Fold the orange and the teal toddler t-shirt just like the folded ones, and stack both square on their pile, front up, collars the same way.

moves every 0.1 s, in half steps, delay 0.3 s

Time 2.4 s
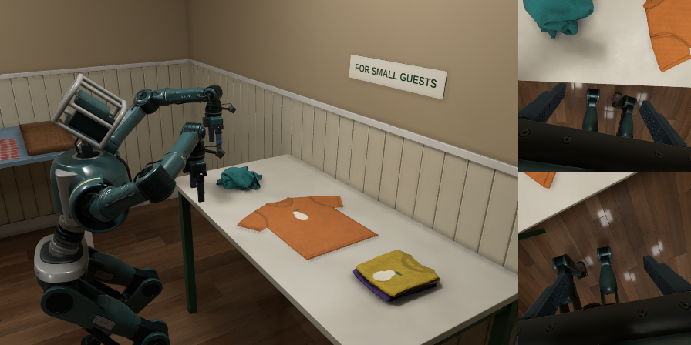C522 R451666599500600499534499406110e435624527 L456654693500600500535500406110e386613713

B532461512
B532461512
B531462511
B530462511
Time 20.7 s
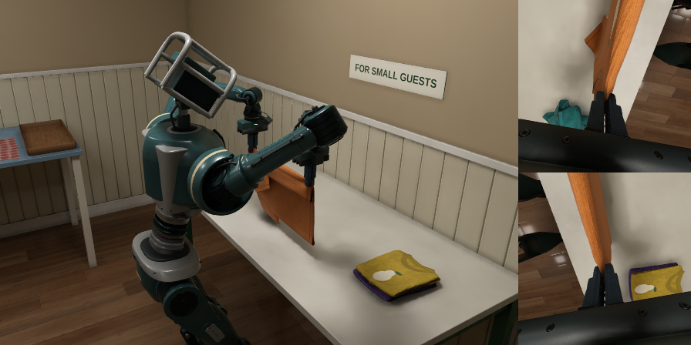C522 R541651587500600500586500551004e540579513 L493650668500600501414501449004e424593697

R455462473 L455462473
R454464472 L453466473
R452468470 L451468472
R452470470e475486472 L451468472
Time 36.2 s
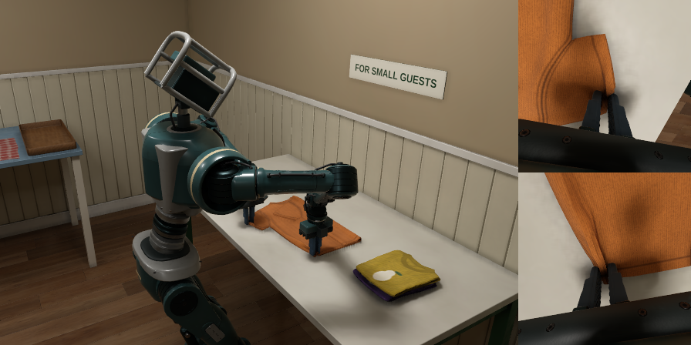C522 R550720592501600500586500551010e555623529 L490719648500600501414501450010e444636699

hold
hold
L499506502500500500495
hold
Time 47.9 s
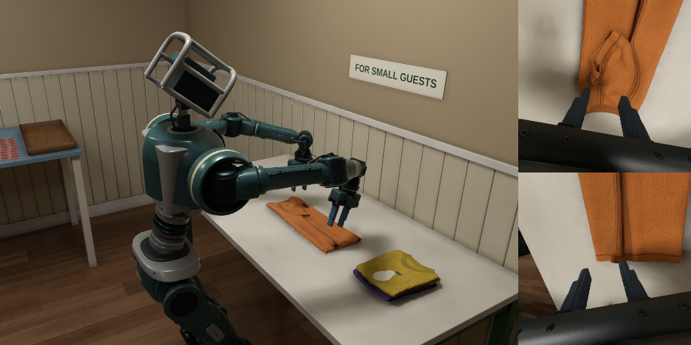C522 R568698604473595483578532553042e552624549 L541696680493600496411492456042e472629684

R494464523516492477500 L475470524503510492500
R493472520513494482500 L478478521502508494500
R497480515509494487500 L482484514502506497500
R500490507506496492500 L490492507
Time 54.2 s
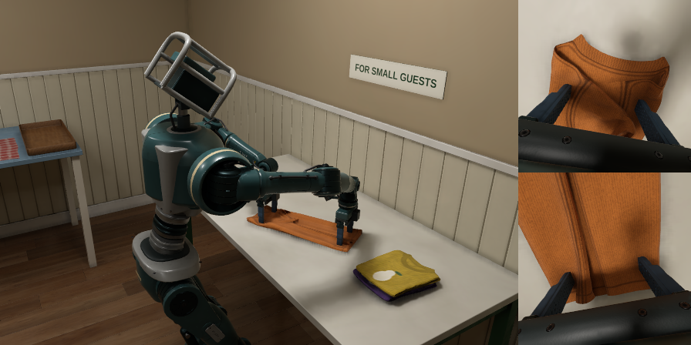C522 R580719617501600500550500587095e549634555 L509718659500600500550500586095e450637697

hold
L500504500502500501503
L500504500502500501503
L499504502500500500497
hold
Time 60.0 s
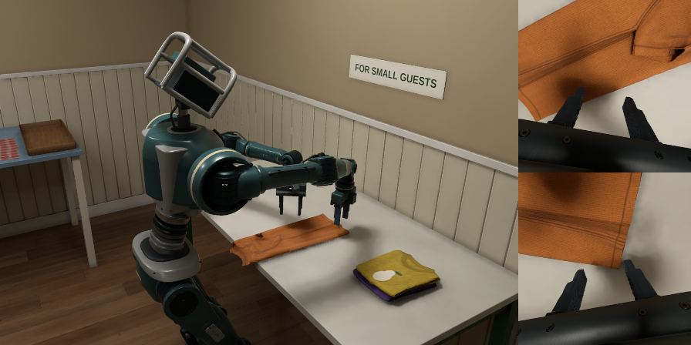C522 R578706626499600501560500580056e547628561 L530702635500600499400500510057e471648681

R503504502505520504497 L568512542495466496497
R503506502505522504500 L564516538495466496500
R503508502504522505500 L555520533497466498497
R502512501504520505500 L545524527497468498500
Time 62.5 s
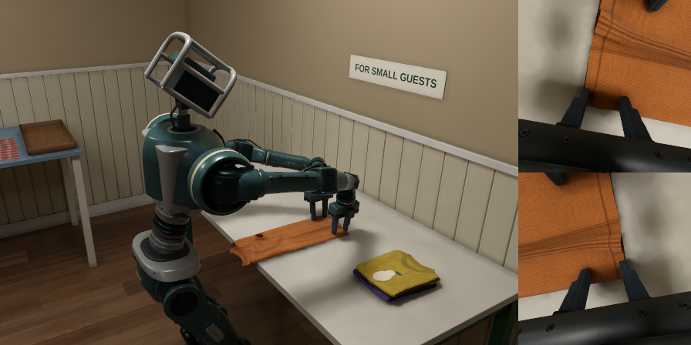C522 R577718626494599510586500551044e548635558 L561717654507599490414501449045e483651664

R498502499 L497506498502500501490
R495502496500500500491 L494504498499500502490
R494502495 L491504499499500502496
R495502496500500500495 L492506497500500500490
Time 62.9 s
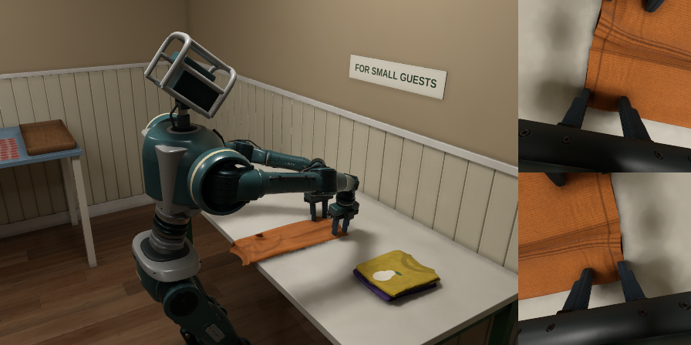C522 R577719626494599510586500551038e547636559 L561718654507599490414501449043e483651664

R495502496 L492506497
R492502497500500500493 L492504497499500502494
R492502497 L492506497
R495504496500500500493 L492506497500500500493
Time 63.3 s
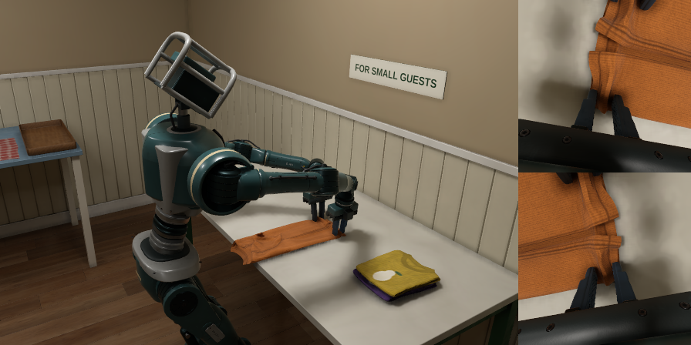C522 R576719625494599510586499551024e548635557 L560718653507599490414501450023e482652665

R495504496 L491506496
R494502495499500502496 L492506497499500502495
R494502495 L492506497
L494506498
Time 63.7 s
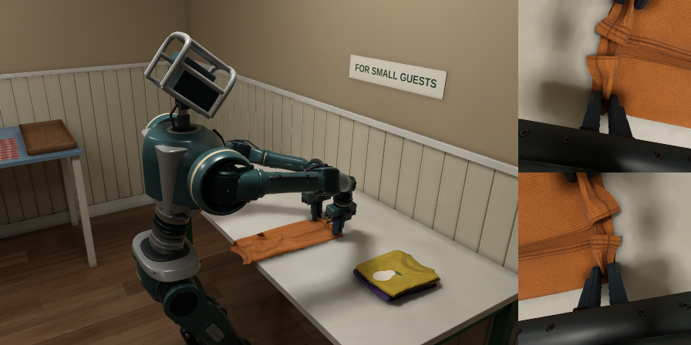C522 R574719624495599511586499551011e549635556 L558718652507599490414501450011e481652667

R498504499
L496506499
R500502497500500500496
hold
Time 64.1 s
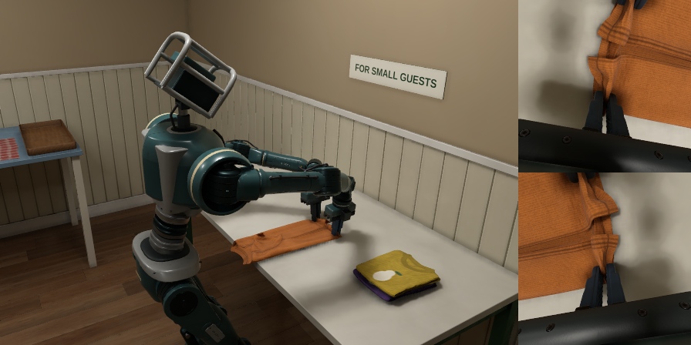C522 R573719624494599510586500551008e550634555 L557718652507599490414501450007e480653668

hold
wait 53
R500490500501500498500 L497492500501500498500
R501476498502500494500 L497478500504500495500
R500460497503500492500 L496462499505500494500
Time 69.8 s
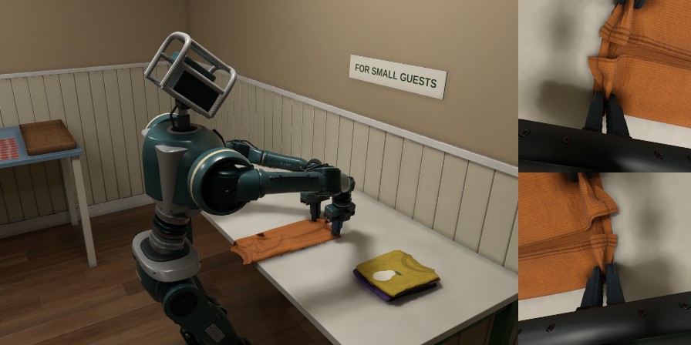C522 R573719624494599511586500551006e550634554 L557718652507599490414501450007e480653668

R495452496507500490500 L494452498507500490500
R494452495509500484500 L494452495509500484500
R492454494511500478500 L490454493512500479500
R486456492513500475500 L484456491515500476500
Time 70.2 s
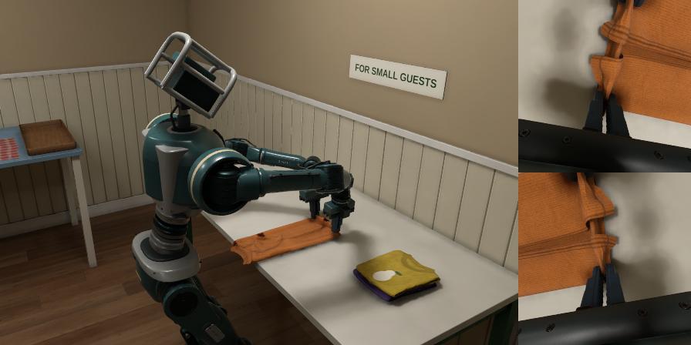C522 R573714623497599512586496551006e551630551 L556713651510599492414504450007e478652671

R479458488515500476500e503442465 L479458488515500476500
R479466488513500482500 L479466488510500480500
R483476490509500487500e502478474 L484476491508500486500
R491490496504500491500 L492490494505500494500
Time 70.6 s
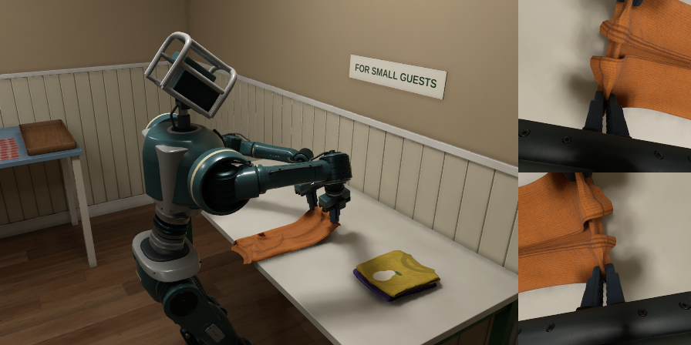C522 R571705622510598519585481550006e554618543 L555704650522598500415519450007e472649679

hold
hold
R500500500
hold
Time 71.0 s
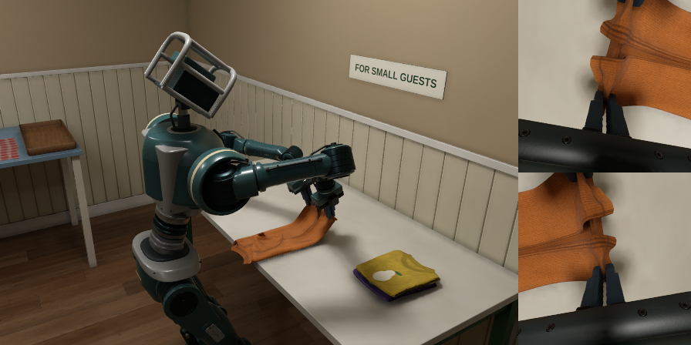C522 R567698620523593528581466548006e554612538 L550697648535593507419534452007e467648684

hold
B495500500
B485499501
B472498501
B460497501
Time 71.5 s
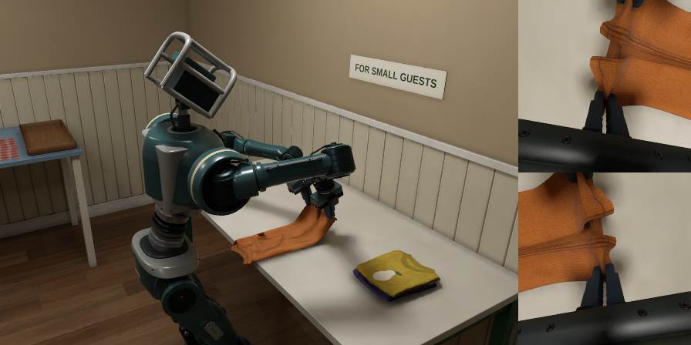C522 R567698620523593528581466548006e554612538 L550697648535593507419534452007e467648683

L498498499501500498500 B450496501
B444496502
B439496502
B438496502
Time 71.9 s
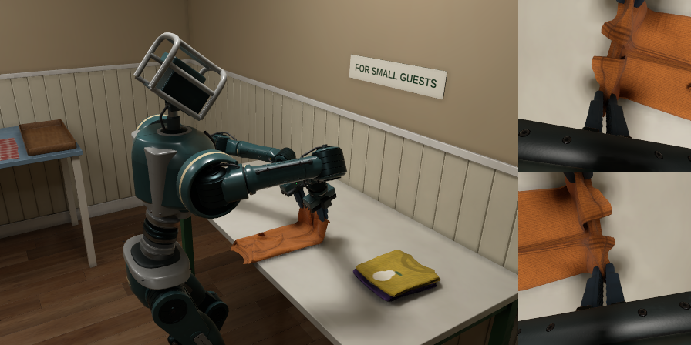C522 R560698616523593527581466548006e545612532 L543698643535593507419534452007e458648677

B440495502
B445496502
B452496502
B462497502
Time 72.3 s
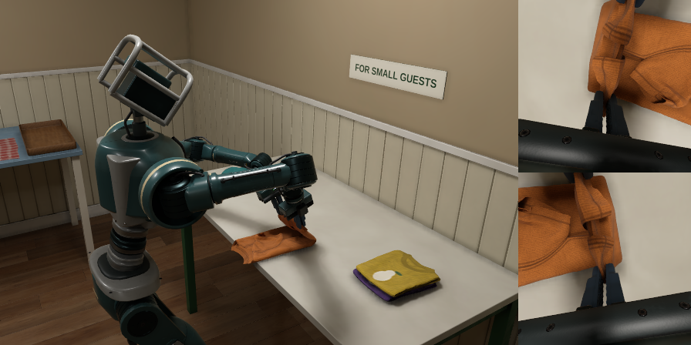C522 R535698600523593528580466548006e523612519 L519697628535593508420535452007e435648663

B474498501
B488499500
hold
hold
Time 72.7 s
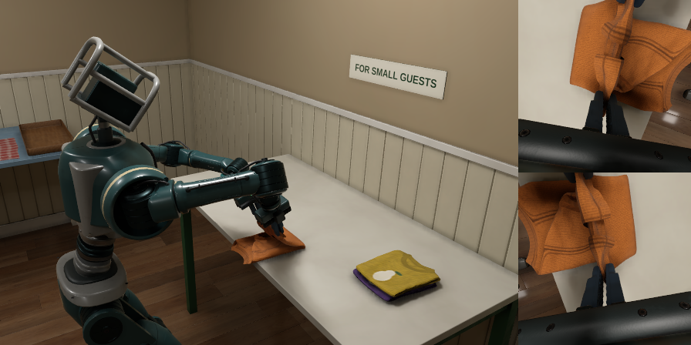C522 R517698589523593528580465549006e505612507 L500697616536593508420535451007e417648651

hold
hold
hold
hold
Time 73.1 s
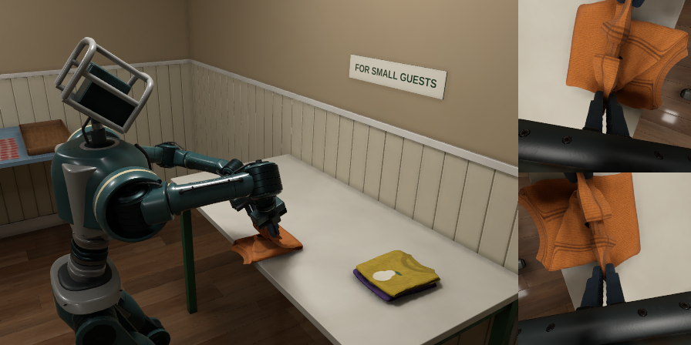C522 R515698587523593528580466549006e503612505 L498698615535593508420535451007e414648649

hold
hold
R493504500502500497500 L493504500502500497500
R486510499504500495500e502512497 L486510499504502495500
R477518498505500494500e507538487 L480516498503502492500
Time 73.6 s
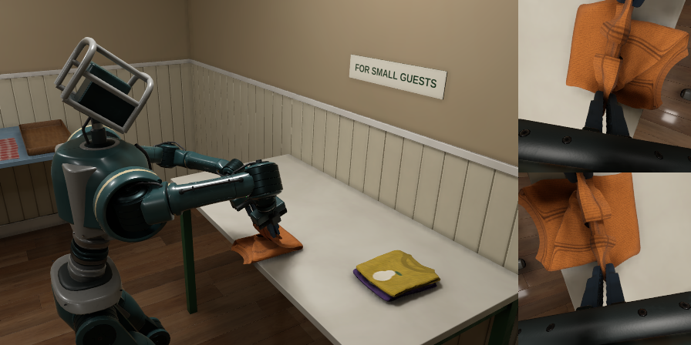C522 R515698587523593528580466549006e503612505 L498698615535593508420535451007e415648649

R472522497507500490500e511592464 L476520495504502491500e484508508
R477524494507502487500e507622453 L476524495505502489500e473518510
R485524489507504487500e496616458 L479524495507502487500e473522507
R484526491508502489500e487596466 L481528492505500489500e480520503
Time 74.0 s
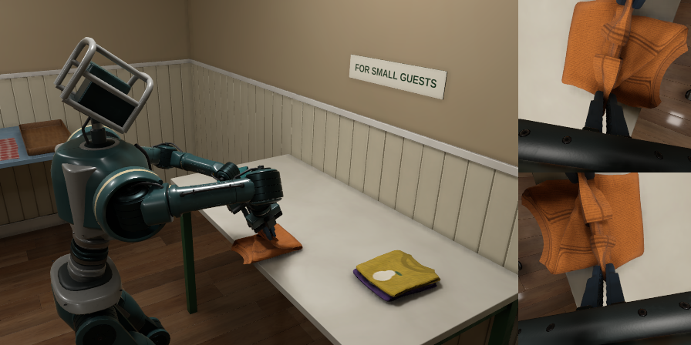C522 R511701587527591530579461548006e504616504 L495700614539591510421539453007e412650650

R484528491508500489500e483582473 L483528490505500489500
R487530491507500487500e480574476 L484530491507500490500
R487530491505500489500e478566479 L484530491507500490500
R490526493506500492500e480550483 L487526493504500491500
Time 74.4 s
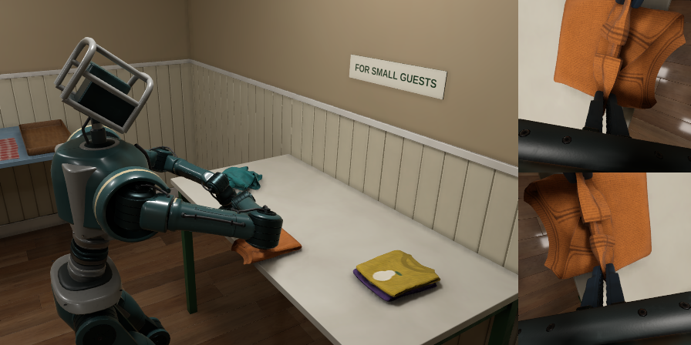C522 R507706585534588534576453545006e503640495 L491705613546588513424547455007e406654652

R492520494505500494500e484536488 L491520496502500494500e485524494
R497512498 L497512498502500497500
L498504499
hold
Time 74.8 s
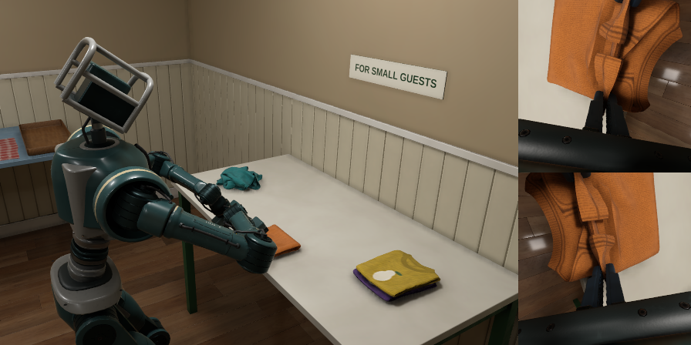C522 R504713583540583538572445543006e499654490 L487712611553583517428555457007e403658652

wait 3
L502500501
hold
R500500503 L502500501
hold
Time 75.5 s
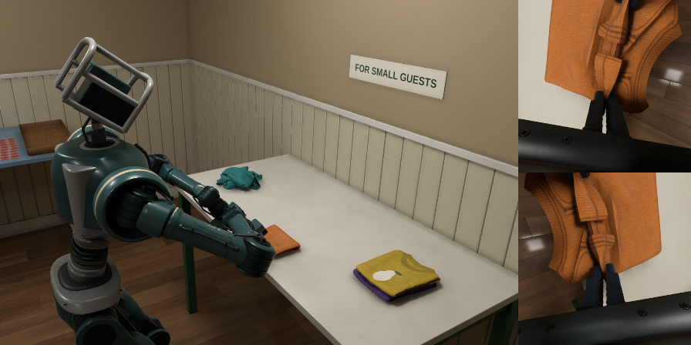C522 R504714583541583539572445542006e498656489 L487713611554582518429556458007e402660651

R500500500
hold
hold
hold
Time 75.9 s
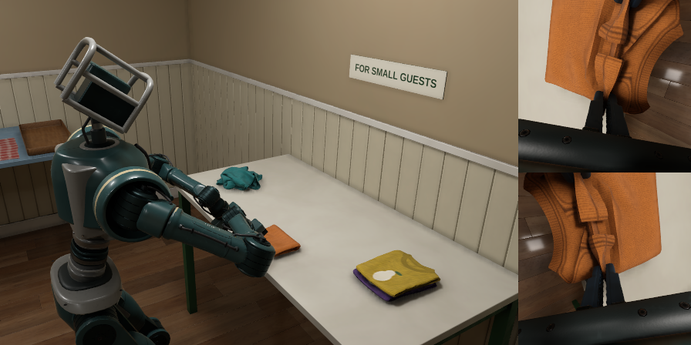C522 R504714583541583539572445542006e498656490 L487713611554582518429556458007e402660651

R500500500500500500507 L500498500500500500506
R500498500501500498513e494512498 L500498500500500500513
Re491518496 L500498500
R500498500500500500500 L500498500
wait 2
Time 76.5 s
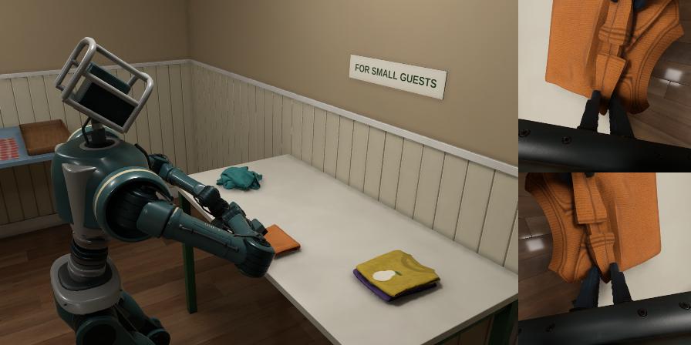C522 R504714583541582539571444542019e497657489 L487713611554582517429556458019e402660651

hold
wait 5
R503498502500500500511e494512498 L503496502500500500511
R506494502500500500522e493514500 L505494504500500500522
R506494502 L506494505
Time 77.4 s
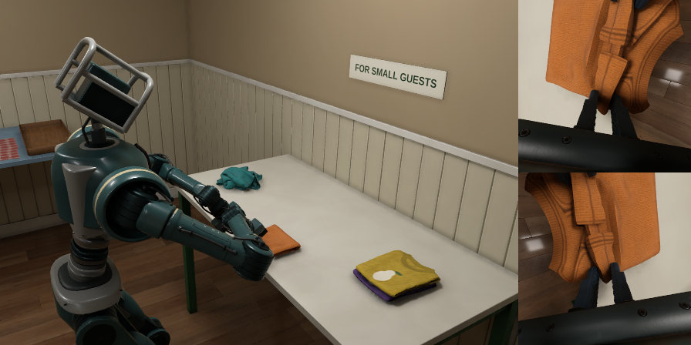C522 R504713583541582539571444542019e497658489 L487712611554582518429556458020e402660651

R505492504500500500518 L505494504500500500519
R506492505 L506492502
R505494504 L506494502
hold
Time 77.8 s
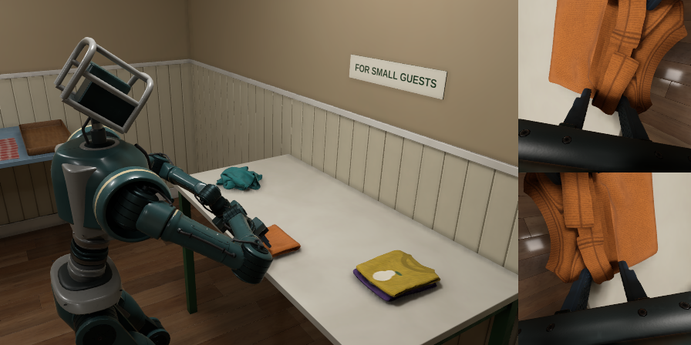C522 R505712584541582539572444542045e496660489 L488711612554582518429556458045e402660651

hold
R500500500
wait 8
R503502502496500505500 L503502502498500506500
R505504504493500510500 L505504504495500511500
R506506505491500516500 L506504505491500516500
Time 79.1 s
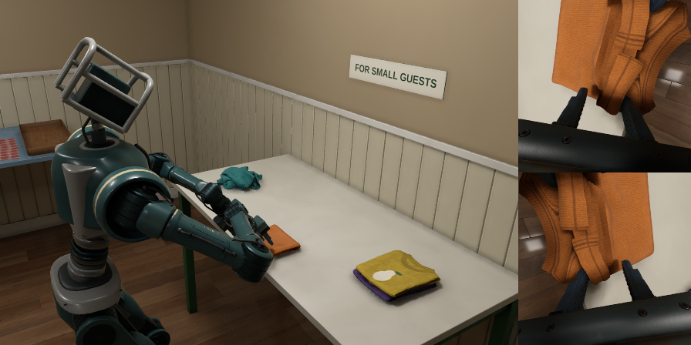C522 R505711584541582539571444542051e496659489 L489710612554582518429556458050e403659651

R505506504489500519500 L505506504488500521500
R503504502488500521500 L504506501486500522500
R500506500486500522500 L501506498488500521500
R498504499488500523500 L497504498488500521500
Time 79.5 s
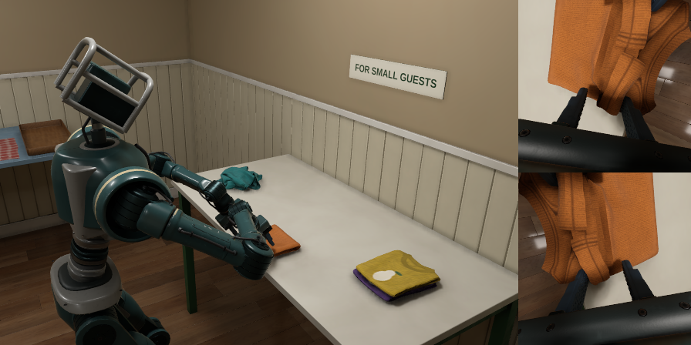C522 R506712585535587535575451545051e497658491 L490711613548587514425549456050e405658651

R497504498489500522500 L494504498488500521500
R492504497491500516500 L494504498490500517500
R491502496493500510500 L492502497493500513500
R485500489496500505500 L484500491
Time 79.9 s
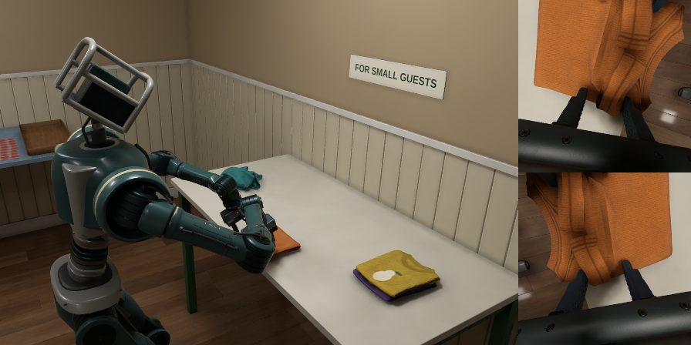C522 R507713585520594526582469548051e498657495 L490712613533594505418531452050e409657649

R476500485 L474500484
R470502481 L468502482
R467504481 L468502482
R470502483 L470504483e487500508
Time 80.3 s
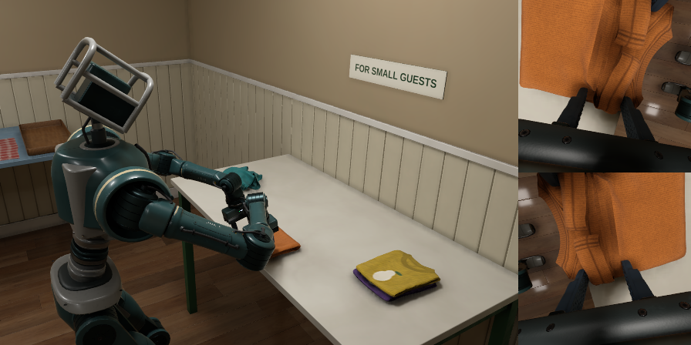C522 R504714584512597521584479550051e498656497 L488713611524597500416521451050e410656649

R473502483 L471504482e490498507
R473504483 L474502484
R473506486e500500490 L473504486
R473504486 L473504486
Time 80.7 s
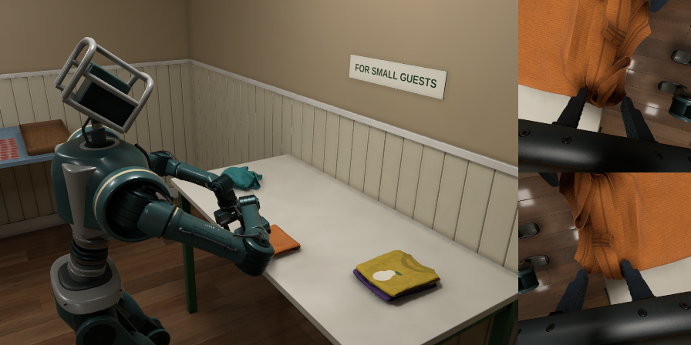C522 R498714580512597521584479550051e497658493 L481713607524597500416521451050e407657650

R476504485 L476504485
R479504488 L479504488
R484502491 L484504491
L491502496
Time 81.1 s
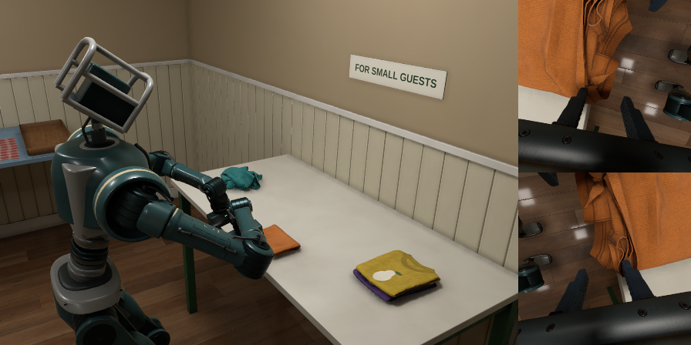C522 R492715577512597521584479550051e497658490 L476714604524597500416521451050e404658651

hold
R500502500
hold
hold
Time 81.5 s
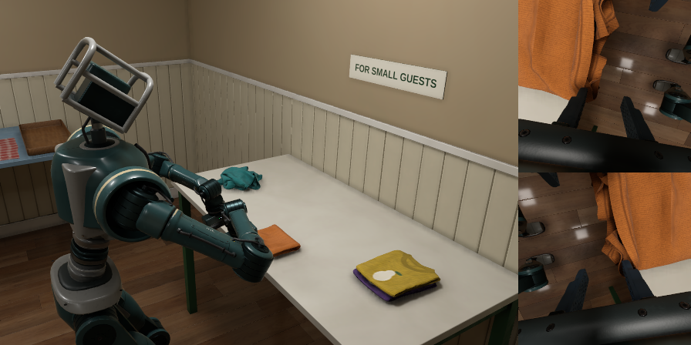C522 R488715574512597521584479550051e496659489 L472715602524597500416521451050e403659652

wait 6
R495500496 L495502496
R490502493 L490502493
R484504488 L483504490
R479506488 L479504488
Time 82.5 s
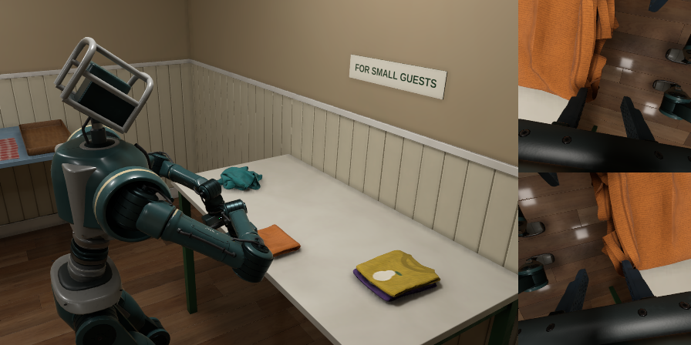C522 R488716574512597521584479550051e496659489 L472715602524597500416521451050e403659652

R479506488 L478506486
R478504489 L478506486
R481504489 L481504492
R486504492 L487502493e491510499
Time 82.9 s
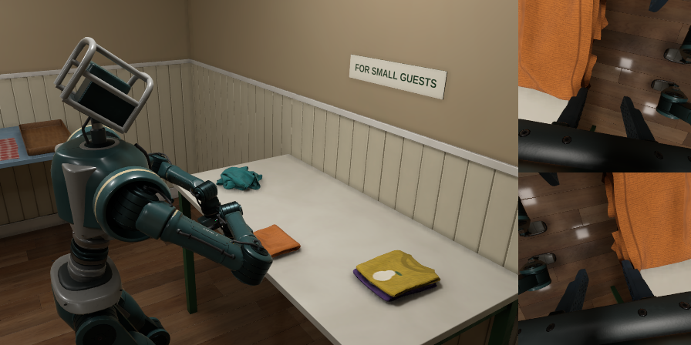C522 R484717572512597521584479550051e496660487 L468715600524597500416521451050e401660652

L494502495e494510498
R498500499
hold
hold
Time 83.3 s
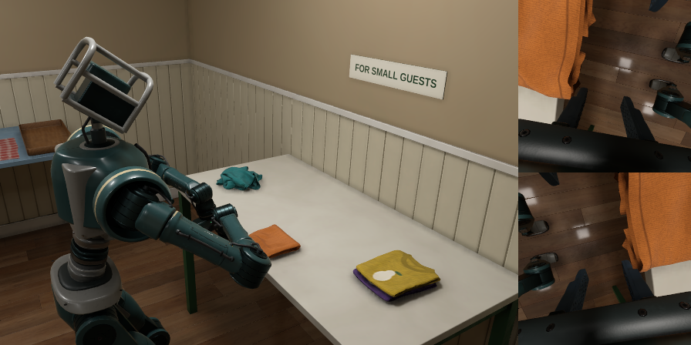C522 R481717570512597521584479550051e495661486 L464716597524597500416521450050e400662652

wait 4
R509494484500500500503 L488496516498500499504
R519490464501500498510 L477490535500500497510
R526484447503498500500e502472435 L467486550500500497500
R532480435504498501506e499464420 L458484561498500496507
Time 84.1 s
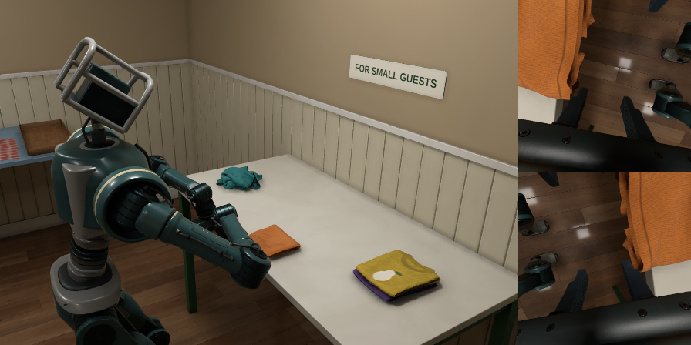C522 R481717570512597521584479550051e495661486 L464716597524597500416521451050e399662651

R536480430506500499500e492462413 L455482566498500496500
R535480427504500498507e485460415 L454480568498502496506
R534480429504498498500 L455480566498502496500
R534480433504498498503 L456482564501500496504
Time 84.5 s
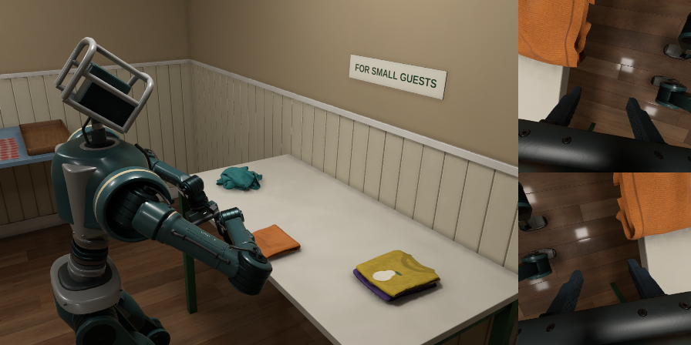C522 R487714557512596524584477550067e495656473 L456713610527596499416523450067e387658658

R529484442503500500500 L463488555500500497500
R522488456503500500500 L474490540500500497500
R512494477 L486494522
hold
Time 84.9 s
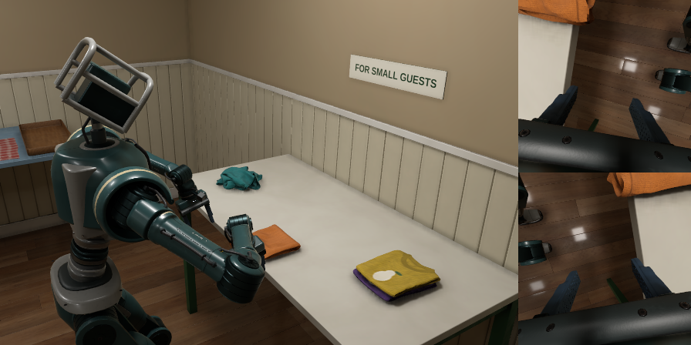C522 R494710543513595527583475550077e491647454 L447709622530595498417525451077e369649664

hold
hold
B496500500
B484499500
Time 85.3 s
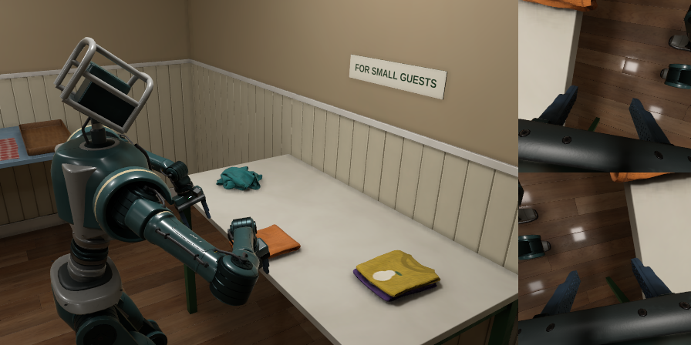C522 R497708537513595528583474549077e488643447 L444708628531595498417526451077e362646665

B469497500
B460497501
B462497501
B474498500
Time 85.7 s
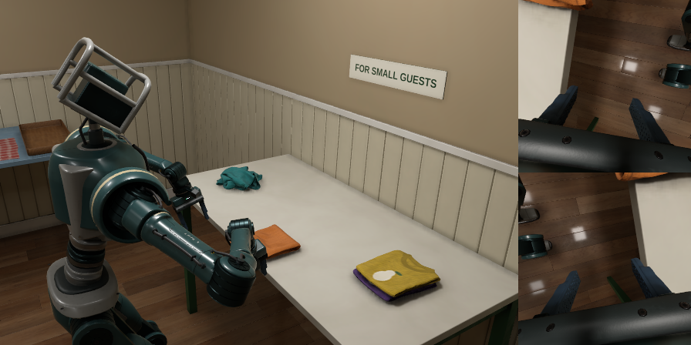C522 R494708535513595528583475549077e485643446 L441708625531595498417526451077e360646664

hold
hold
hold
hold
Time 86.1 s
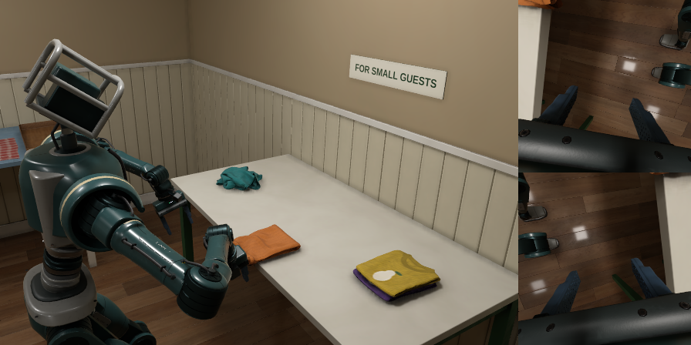C522 R482708527513595528583474549077e473643437 L428707617531595498417526451077e347646655

hold
hold
hold
L500500497
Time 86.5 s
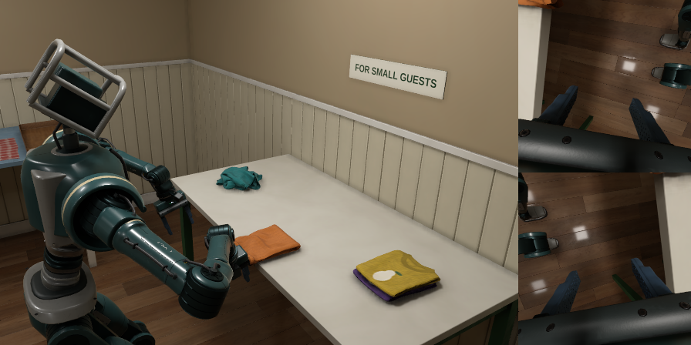C522 R482708527513595528583474549077e473643438 L429708618531595498417526451077e347646655

L503502490497504498500
L505506479492512497500
L510510465486518495500
L512510452483522490500
